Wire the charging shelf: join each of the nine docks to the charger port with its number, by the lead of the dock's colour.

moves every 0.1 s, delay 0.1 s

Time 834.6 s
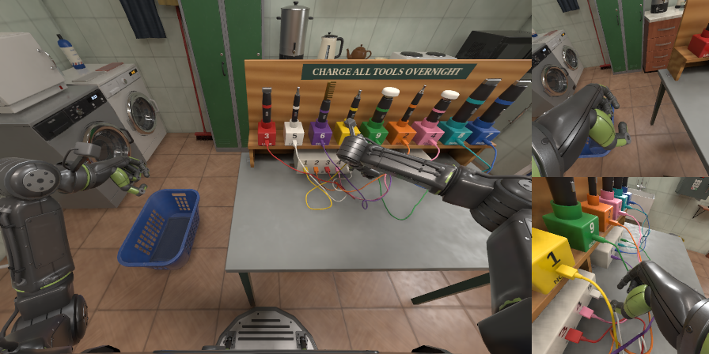C546 R584616370505589545600496497014t515526624i515567625m506543574r490540566l478539560e604565292 L412594335543589517528504404017t517475606i517431607m506456574r490460566l478461559e393612257 E500546

R500499499
hold
R499499500
R495501503
R491504506
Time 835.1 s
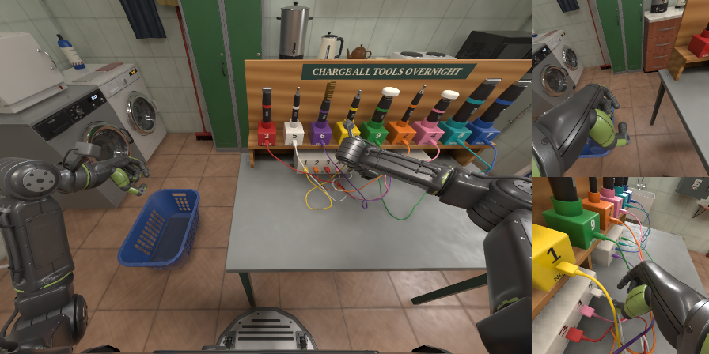C546 R583616370505589545600496497014t515526624i515567625m506543574r490540566l478539560e603565293 L412593335543589517528505404017t517475606i517431607m506456574r490460566l478461559e393612257 E500546

R490506508
R490507508
R490507508
R490506508
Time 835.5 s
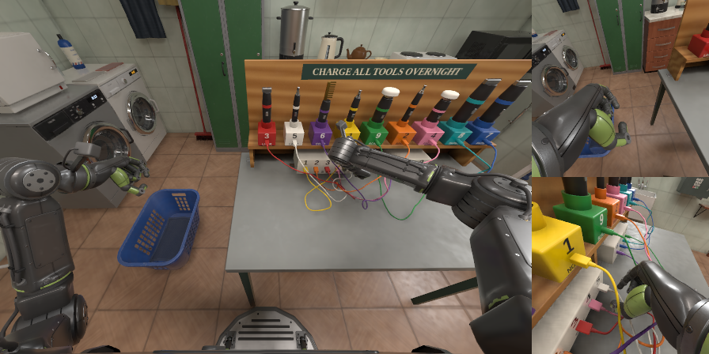C546 R579619374505589545600496497014t515526624i515567625m506543574r490540566l478539560e598567296 L412594335543589517528505404017t517475606i517431607m506456574r490460566l478461559e393612257 E500546

R492505507
R494504506
R496504506
R497504507
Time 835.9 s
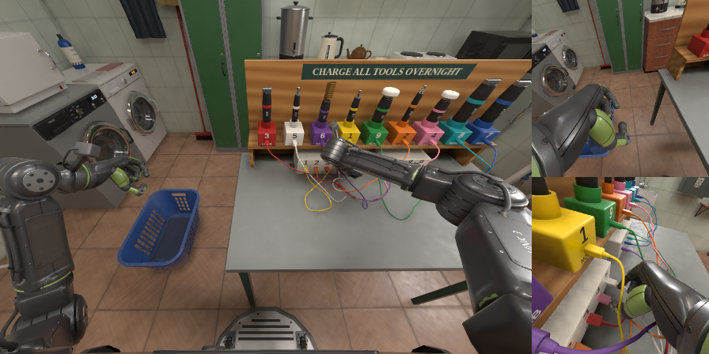C546 R575622378505589545600496497014t515526624i515567625m506543574r490540566l478539560e594569299 L412593335543589517528505404017t517475606i517431607m506456574r490460566l478461559e394612257 E500546

R497504507
R497503506
R498501503
hold
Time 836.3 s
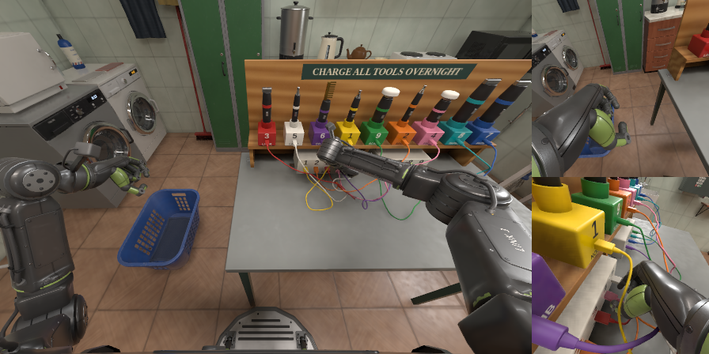C546 R574624381505589545600496497014t515526624i515567625m506543574r490540566l478539560e591570300 L412594335543589517528505404017t517475606i517431607m506456574r490460566l478461559e394612257 E500546

hold
hold
R501503500
R502507502
R501508502t499500500
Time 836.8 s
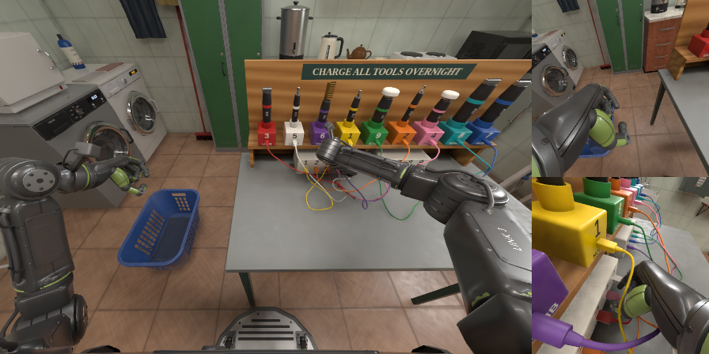C546 R574625381505589545600496497014t515526624i515567625m506543574r490540566l478539560e591571301 L412593335543589517528505404017t517475606i517431607m506456574r490460566l478461559e393612257 E500546

R501506501
R500503500
R500501500
hold
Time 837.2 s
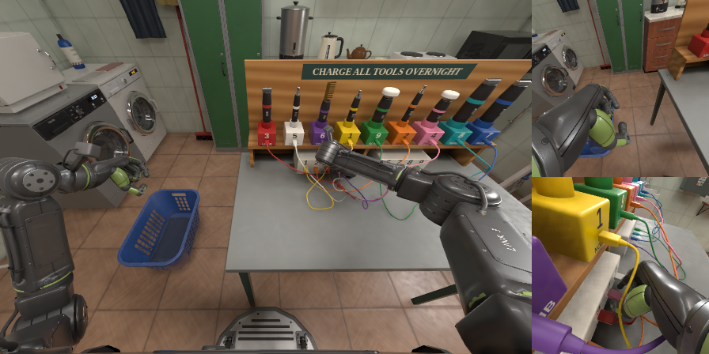C546 R574627382505589545600496497014t514526624i515567625m506543574r490540566l478539560e590572301 L412593335543589517528505404017t517475606i517431607m506456574r490460566l478461559e394612257 E500546

R500500499
Rt500506500i500496500
hold
Ri500495500
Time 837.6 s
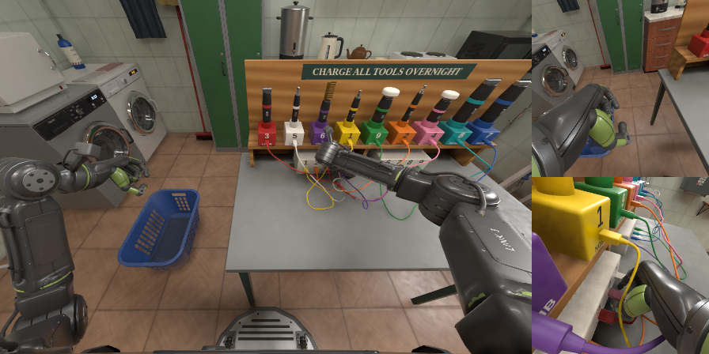C546 R574628382505589545600496497009t514530625i515564625m506543574r490540566l478539560e590572301 L412593335543589517528505404017t517475606i517431607m506456574r490460566l478461559e394612257 E500546

Rt501500500i500495500
Ri501495500
Rt501508498i501493498
Rt503525491i504478491m500500497r500500497l501500498
